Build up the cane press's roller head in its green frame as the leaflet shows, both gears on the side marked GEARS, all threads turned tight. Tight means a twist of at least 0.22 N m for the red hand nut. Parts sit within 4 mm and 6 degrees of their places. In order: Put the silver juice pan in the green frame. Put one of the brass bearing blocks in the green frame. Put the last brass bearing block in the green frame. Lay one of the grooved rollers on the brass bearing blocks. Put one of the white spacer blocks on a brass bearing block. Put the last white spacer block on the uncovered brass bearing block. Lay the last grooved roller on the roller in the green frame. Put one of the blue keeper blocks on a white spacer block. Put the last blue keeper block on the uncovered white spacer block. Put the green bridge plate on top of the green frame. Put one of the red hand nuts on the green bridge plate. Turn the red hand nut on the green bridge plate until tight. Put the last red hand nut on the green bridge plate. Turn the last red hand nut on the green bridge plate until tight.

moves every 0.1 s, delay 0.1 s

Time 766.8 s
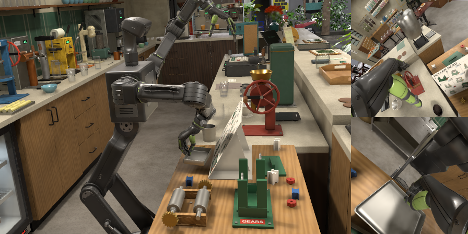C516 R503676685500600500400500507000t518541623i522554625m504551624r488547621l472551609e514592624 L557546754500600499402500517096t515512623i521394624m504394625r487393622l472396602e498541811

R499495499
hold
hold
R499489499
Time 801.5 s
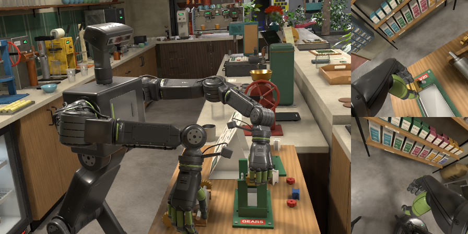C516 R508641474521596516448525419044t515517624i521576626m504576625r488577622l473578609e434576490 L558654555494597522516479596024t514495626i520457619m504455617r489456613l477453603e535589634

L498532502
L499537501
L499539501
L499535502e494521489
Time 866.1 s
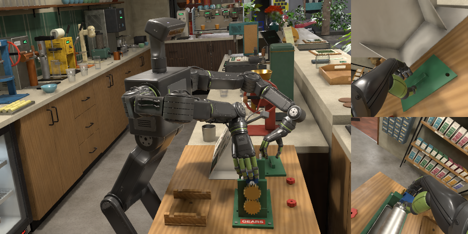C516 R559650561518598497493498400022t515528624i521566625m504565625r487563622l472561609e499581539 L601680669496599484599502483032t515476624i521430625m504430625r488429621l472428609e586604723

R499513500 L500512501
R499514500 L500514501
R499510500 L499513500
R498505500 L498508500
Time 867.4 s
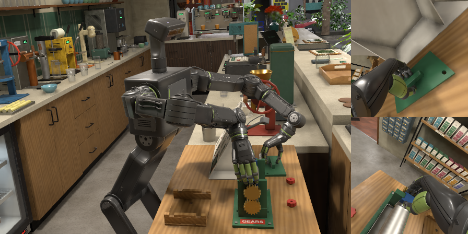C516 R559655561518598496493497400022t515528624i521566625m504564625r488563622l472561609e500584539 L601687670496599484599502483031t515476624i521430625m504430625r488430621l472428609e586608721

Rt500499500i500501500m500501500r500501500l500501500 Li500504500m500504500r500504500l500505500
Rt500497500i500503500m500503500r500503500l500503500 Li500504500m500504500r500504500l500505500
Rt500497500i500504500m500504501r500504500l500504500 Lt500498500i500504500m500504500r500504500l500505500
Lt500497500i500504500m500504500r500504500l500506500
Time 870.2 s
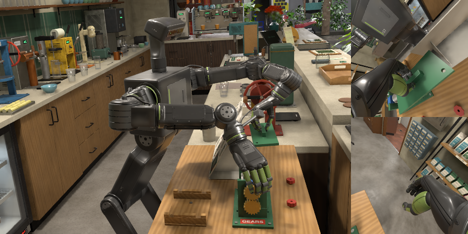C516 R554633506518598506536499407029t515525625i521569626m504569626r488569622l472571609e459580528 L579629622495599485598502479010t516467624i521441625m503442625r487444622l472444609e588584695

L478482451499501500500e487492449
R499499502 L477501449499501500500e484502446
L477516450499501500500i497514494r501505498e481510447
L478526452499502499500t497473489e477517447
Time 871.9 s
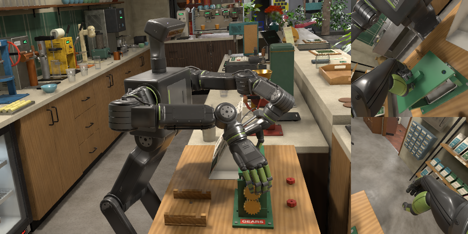C516 R554633506518598505536498407029t515525625i521569626m504569626r488569622l472571609e459580528 L561639583494599486597502476010t515467624i521442625m503442625r488443622l472444609e570589652

R500498503
hold
hold
L499497503499500500500
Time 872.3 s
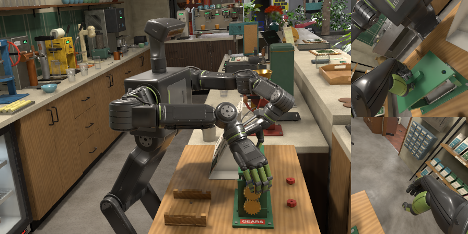C516 R555633507518598505536498407029t515525625i521569626m504569626r488569622l472571609e459580528 L561639583494599485597502476010t515467624i521442625m503442625r488443622l472444609e571589653

L500499504496501502500
L500501505494501504500
L500503504495500504500
L500503503
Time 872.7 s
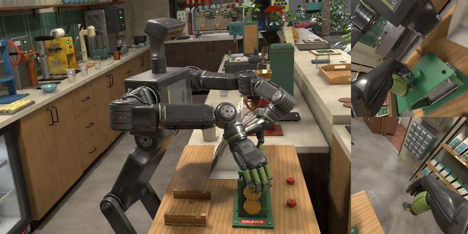C516 R555633507518598505536498407029t515525625i521569626m504569626r488569622l472571609e459580528 L561640584490598480597504475010t515467624i521442625m503442625r488443622l472444609e573590655

L499503502
L498503502
L498502502
hold
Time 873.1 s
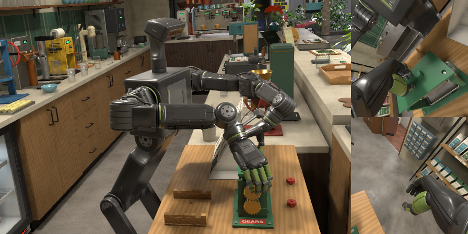C516 R555633507518598505536498407029t515525625i521569626m504569626r488569622l472571609e459580528 L561643584490597479597505475010t515467624i521442625m503442625r488443622l472444609e574592656

hold
hold
L499503502
L499509502
L499509502
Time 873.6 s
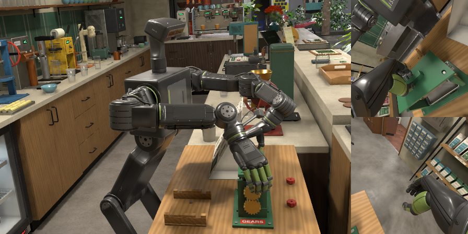C516 R555633507518598505536498407029t515525625i521569626m504569626r488569622l472571609e459580528 L561644584490597479597505475010t515467624i521442625m503442625r488443622l472444609e574593656

L499505502
L499501502
L499499502
hold
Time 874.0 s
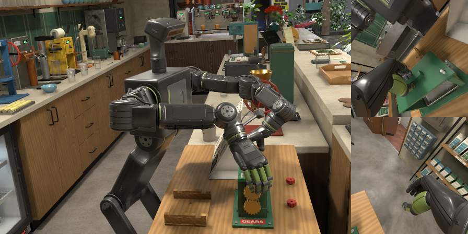C516 R555633507518598505536498407029t515525625i521569626m504569626r488569622l472571609e459580528 L561647584490597479597505475010t515467624i521442625m503442625r488443622l472444609e573595656

hold
L499497502
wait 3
R504502511499500501500t500491500i500509500m500509500r500509500l500509500 L499499502t498484494i499509497m501504498r500503499
R508504518499500502500t500490500r500510500 L499500502t500497500i500502500m500501500r500501500
R507503514 Lt500502500i500498500m500498500r500498500l500498500
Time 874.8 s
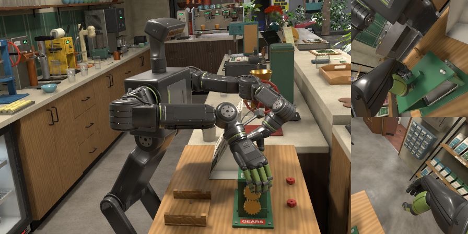C516 R555633508517598505536498407033t515523625i521571626m504571626r488571622l472574610e460580528 L561647584490597479597505475011t515468624i521442625m504442625r488443622l472444609e573596656

L500499502t500503500i500496500m500496500r500496500l500496500
Rl500501500 Lt500505500i500493500m500492500r500495499l499490500
R501500504500500501500 L499496501t500505500i500493500r500491500l500490500
R511506522499500503500 L499486502t500502500i500496500r500493500l500492500
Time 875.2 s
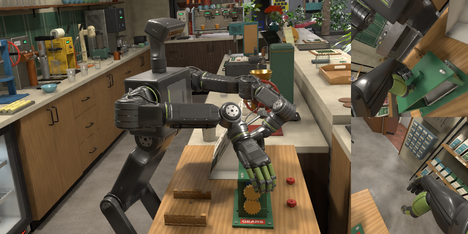C516 R557635511516599504537498407048t515515625i521578626m504578626r488579622l472580610e463579528 L562647584490597479597505475019t515471624i521437626m504438625r487440622l472440609e573596656

R522512541498500506500 L500476506500499500500r500496500l501495500
R528515550497500508500 L503470522499494500500t500499500
R530515551496500508500e555495517 L506469539499488500500e527481552
R530516553497500507500e557497523 L506472553500483500500e529481569
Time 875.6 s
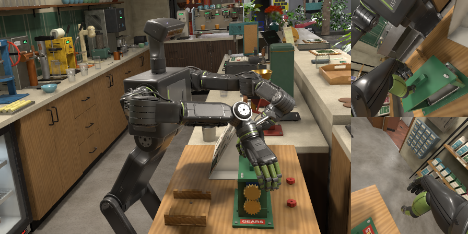C516 R565640524508600502537499407048t515515625i521578626m504578626r488579622l472581610e478578531 L562639587491597479598505479025t515473624i521433626m503433625r487433621l472431609e577592661

R529518553497500507500 L505475561500480501500e523484579
R526523550497500508500 L505478564500479501500
R525528548497500507500 L505479563500479501500
R525534545497500507500 L506479562500479501500e496490579
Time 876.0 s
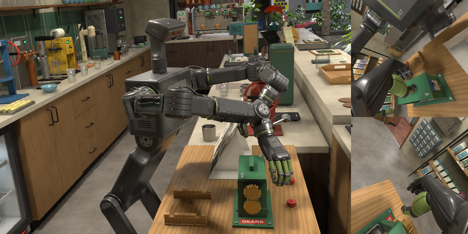C516 R578649546496600498537499407048t515515625i521578626m504578626r488579622l472581610e502578541 L566628611497597476600504506025t515473624i521433626m503433625r487433621l473431609e588584694

R525538543498500506500 L506480562501478501500
R523538541498500506500 L506482563501478500500
R522539541498500506500 L506485563501479500500
R522538539497500505500 L506488563500479501500e465504569
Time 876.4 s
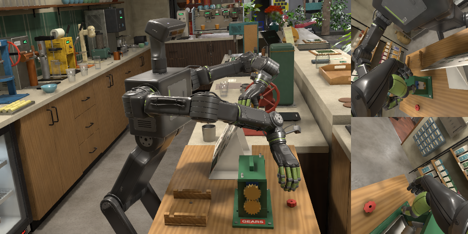C516 R589665564486599494536500407048t515515625i521578626m504578626r488579622l472581610e522589558 L570620638505597477592505538025t515473624i521433626m503433625r487433621l473431609e584581729

R520536536498500505500 L506491564500478501500e457507566
R513529525499500503500e513536541 L506492564501478500500
R506521512499500501500e505530525 L506493563501478500500
R501511502e500517511 L506492559501479500500
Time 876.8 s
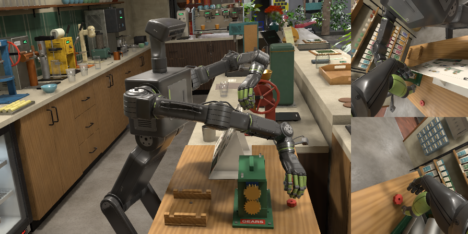C516 R598680580478597492537501407048t515515625i521578626m504578626r488579622l472581610e532604579 L574617666511597479575505566025t515473624i521433626m503433625r487433621l473431609e566585758

L506492556501480500500
R499499498 L504493545501484500500
L503496531501490500500
L502497516501495500500
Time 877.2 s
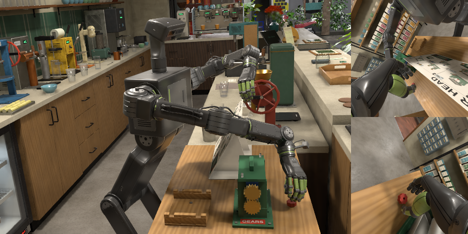C516 R598683580478597491536500407048t515515625i521578626m504578626r488579622l472581610e532608582 L577614690517597483553506584025t515473624i521433626m503433625r487433621l473431609e546593774

hold
hold
hold
hold
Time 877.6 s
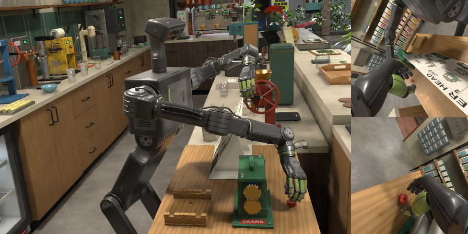C516 R598683580478597491536500407048t515515625i521578626m504578626r488579622l472581610e532608582 L578614694517597484550505587025t515473624i521433626m503433625r487433621l473431609e543594775

hold
R498499499 L498499499
R498499498 L498499497
hold
hold
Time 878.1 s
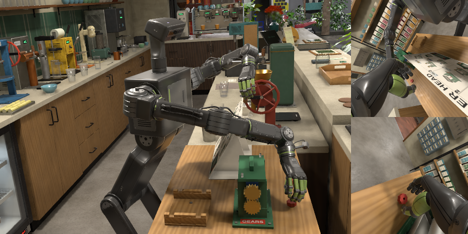C516 R598683580478597491536500407048t515515625i521578626m504578626r488579622l472581610e532608581 L578614693517597484550505587025t515473624i521433626m503433625r487433621l473431609e543594775

hold
R498500499
R498505500
R498512500500501500500e499516507
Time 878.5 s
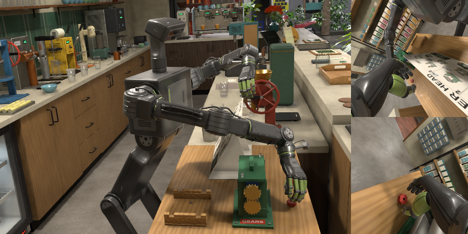C516 R598684580478597491536500407048t515515625i521578626m504578626r488579622l472581610e532608581 L578614693517597484550505587025t515473624i521433626m503433625r487433621l473431609e543594775

R498515500e499520509
R498514499e497518508
R499507499e499510506
hold
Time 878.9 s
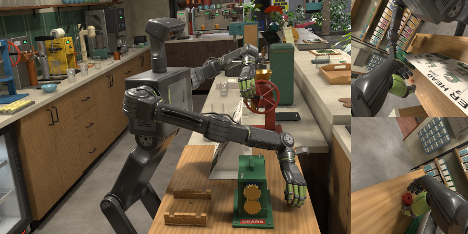C516 R598690580477597492536500407048t515515625i521578626m504578626r488579622l472581610e531614583 L578614693517597484550505587025t515473624i521433626m503433625r487433621l473431609e543594775

hold
hold
Rt500507500i500493500m500493500r500494500l500495500
Rt500504500i500498500m500498500r500493500l500493500
Rt501516497i499492498m500495498r500493500l500493500
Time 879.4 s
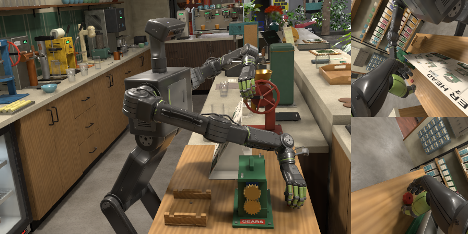C516 R598690580478597491536500407041t515518625i521574626m504575626r488576622l472578610e531615584 L578614693517597484550505587025t515473624i521433626m503433625r487433621l473431609e543594775

Rt500505500i500494500m500494500r500495500
Rt500503500i500495500m500495500r500495500l500496500
Rt500496501i500502501m500496501r500495500l500495500
R498499500t501509498i500496499m500499499
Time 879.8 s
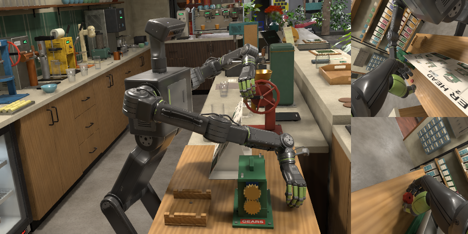C516 R598690580478597491536500407032t515523624i521570626m504570625r488569622l472571610e531615584 L578614693517597484550505587025t515473624i521433626m503433625r487433621l473431609e543594775

Rt502525493i499488497m501496498
R498497500t502527491i499486496m501495498
R498487500t502524492m501494498
R497474501500498500500t502524492i500483495m500491497r500498500l500498500e499490487
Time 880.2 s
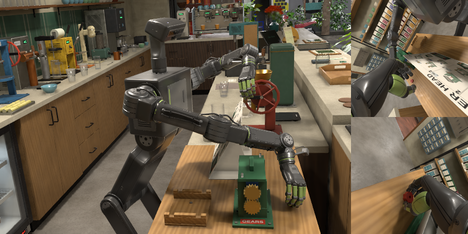C516 R598688580478597491536500407028t516528623i521571626m504571625r488566622l472568610e531614582 L578614693517597484550505587025t515473624i521433626m503433625r487433621l473431609e543594775

R493459506500492500500m500490497
R487448511500486500500t502525491i499482495
R483441515500482500500t503527490i498481495m501490497
R480439518500479501500t503531488i498480494m501489496
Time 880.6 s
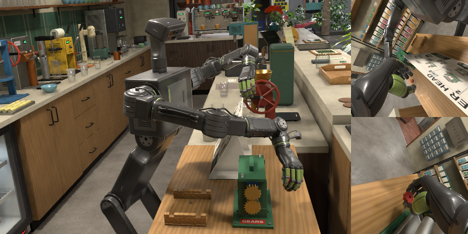C516 R595671583480597488549499413027t515528623i522570625m503570625r488564622l472567610e529606573 L578614693517597484550505587025t515473624i521433626m503433625r487433621l473431609e543594775

R477440521500476501500t503533486i499478493m501488496
R476444523500473501500t503532487
R474457524500471501500t503530488i499479494
R472471526501469501500t503528489i499480494m501489496e486484482
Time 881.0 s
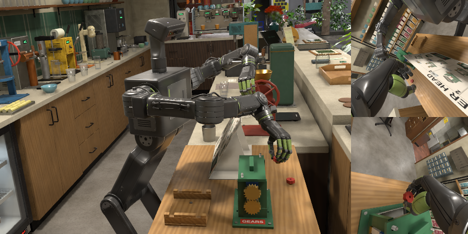C516 R586647592485597481577499436027t516528623i522570625m503570625r488564622l472567610e524591561 L578614693517597484550505587025t515473624i521433626m503433625r487433621l473431609e543594775

R472483526501469501500t502526490i499481495m501489497e486491483 L499499499
R474490524500471500500t502525491i499483495m501490497e488494486
R480497518500478500500t502523492e492498491
R487504511500487501500t502522493i498484496
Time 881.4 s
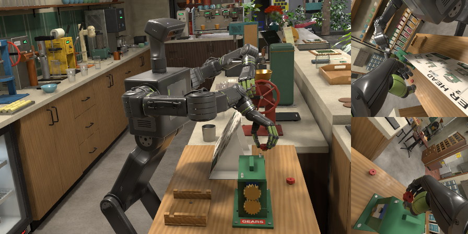C516 R576640603495597476597499475027t516528624i522570625m503570625r488564622l472567610e517585554 L578614693517597484550505587025t515473624i521433626m503433625r487433621l473431609e544594775

R493505505501494501500t501521493i498485496m501491497
hold
R499500499t501521493
Rt502522493i499484496
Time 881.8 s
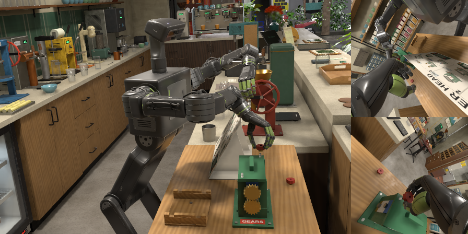C516 R574642605496597477599500483028t516528624i521570625m504570625r488564622l472567610e516586552 L578614693517597484550505587025t515473624i521433626m503433625r487433621l473431609e544594775

Rt502524492i499483496m501490497
Rt502525491i499483495
hold
R500499499t502524492
hold
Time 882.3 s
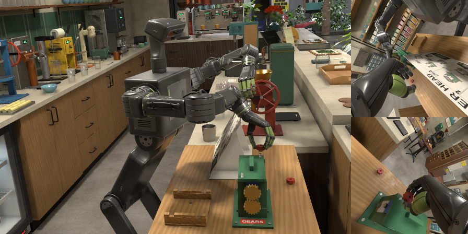C516 R574642605496597477599500483027t516528624i522570626m504570625r488564622l472567610e516586552 L578614693517597484550505587025t515473624i521433626m503433625r487433621l473431609e544594775

hold
hold
R498500500500500499500t501523492i499485496m501491497
R497502500502500498500
R496504500503500497500
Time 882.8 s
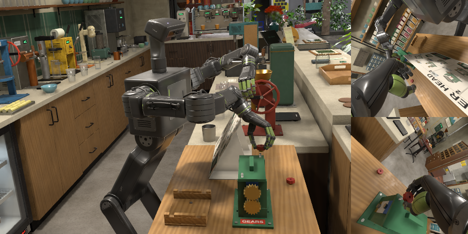C516 R574642605496597477599500483027t516527624i522570625m504570625r488564622l472567610e516586552 L578614693517597484550505587025t515473624i521433626m503433625r487433621l473431609e544594775

R496504500503500497500
R497504500
R498505499
R498505499
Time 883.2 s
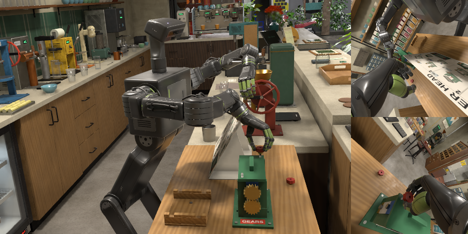C516 R573645605500598480598497483027t515527624i522570625m504570625r488564622l472567610e514589550 L578614693517597484550505587025t515473624i521433626m503433625r487433621l473431609e544594775

R499505499
R499504500
R498503500
hold
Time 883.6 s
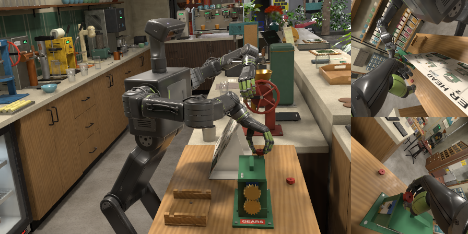C516 R573647605500598480598497483028t515527624i522570625m504570625r488564622l472567610e514590550 L578614693517597484550505587025t515473624i521433626m503433625r487433621l473431609e544594775

hold
R499499499t502524492i498484496
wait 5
Rt501514496i500491498m500495498
Rt500501500i500499500m500499500
Rt500498500i500502500m500502500r500502500l500502500
Rt500496500i499504500m500504500r500505500l500505500
Rt500490500i499509500m500509500r500514500l500513500
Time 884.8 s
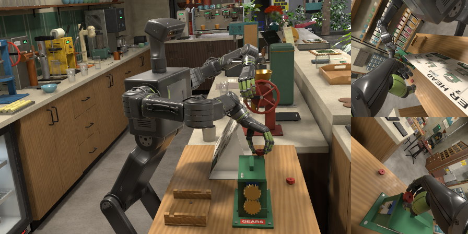C516 R573647605500598480598497483031t515525624i521572626m504571626r488565622l472567610e514590550 L578614693517597484550505587025t515473624i521433626m503433625r487433621l473431609e544594775

R498499500t500486500i500511499m500511500r500515500l501513500
Rt500490501i500507500m500506500l501510499
Rt500495500i500502500r500505500l500506499
hold
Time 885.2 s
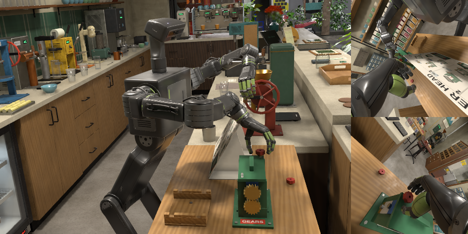C516 R573647605499598480598497483054t515513624i521582625m504582626r488580622l473581610e514590550 L578614693517597484550505587025t515473624i521433626m503433625r487433621l473431609e544594775

hold
hold
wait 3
R499498501503500501500
R501497506509499503500
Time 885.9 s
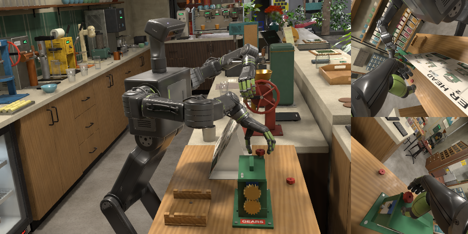C516 R573647606499598480598497483055t515512624i521582626m504581625r488582622l472584609e514590550 L578614693517597484550505587025t515473624i521433626m503433625r487433621l473431609e544594775

R503497509513499505500
R503498511514499506500
R502498511515500506500
R502497511515500505500
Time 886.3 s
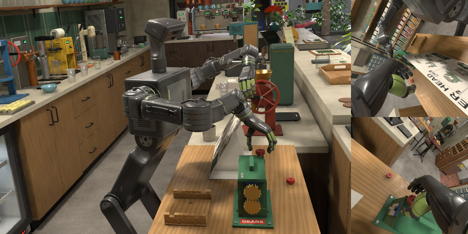C516 R574646611491600502598509484054t515512624i521582626m504581625r488582622l472584609e513592548 L578614693517597484550505587025t515473624i521433626m503433625r487433621l473431609e544594775

R502497510515499505500
R503497510515499505500
R503498511515499505500
R502498511514499505500
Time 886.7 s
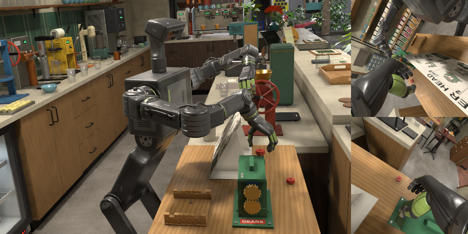C516 R576645616485597521598518488054t515512624i521582626m504581625r488582622l472584609e511595547 L578614693517597484550505587025t515473624i521433626m503433625r487433621l473431609e544594775

R496498509512500505500
R483499506
R476499497
R479499482
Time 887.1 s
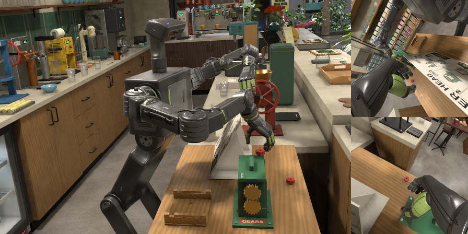C516 R572645620480592534596525491054t515512624i521582626m504581625r488582622l472584609e510599546 L578614693517597484550505587025t515473624i521433626m503433625r487433621l473431609e543594775

R486499469
R489500461l497494502
R489500457l497492502
R489501455r498487500l499495501
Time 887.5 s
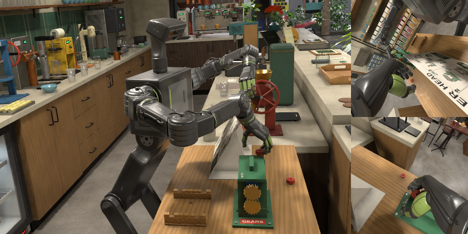C516 R569644609481592534597523493059t515512624i521582626m506589626r489594622l473585609e500599539 L579614694517597484549505587025t515473624i521433626m503433625r487433621l473431609e543594775

R496502462499502502500m498486499r499488499l500499500
R510502478i497486500m499489498r499497500
R522500503i499490500m500498500r500501500
R521499532i500498499m500501500
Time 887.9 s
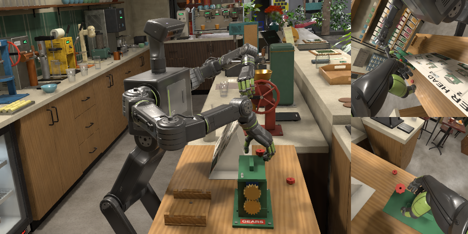C516 R571645597480592534597524491053t515512624i521580625m504579625r487580622l473583609e496599537 L577613692518597485550505587025t515473624i521433626m503433625r487433621l473431609e543594775

R514500550i500501500m500502501
R508499555
R498498544m500501500
R483499523
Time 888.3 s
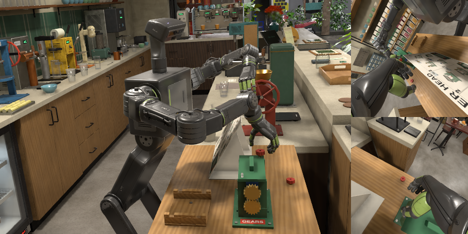C516 R576645617479592534596525491054t515512624i521581625m504581626r488582621l473583609e507599544 L579614694517597484550505587025t515473624i521433626m503433625r487433621l473431609e543594775

R475500500
R479500480
R486499468
R490500461
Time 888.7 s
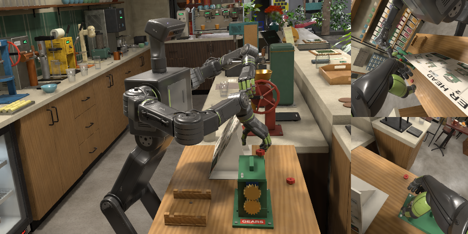C516 R569645615480592534597524493054t515512624i521581625m504581625r490587622l476592607e503600541 L578614693517597484550505587025t515473624i521433626m503433625r487433621l473431609e544594775

R489500458l496492502
R489501456r497487500l498495501
R495502462m498487499r499489500l499499500
R510502478i497487500m499489499r500498500e504497502
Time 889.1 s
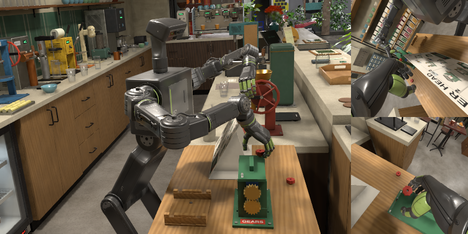C516 R567645600481592534597523492061t515512624i522592625m504585625r488582621l472583609e494599536 L578614693517597484550505587025t515473624i521433626m503433625r487433621l473431609e544594775

R522500503i499490500m500498500r500501500e521496511
R521499531i500498500l501501500
R514499550i500501500m500502500
R508499555r500501500
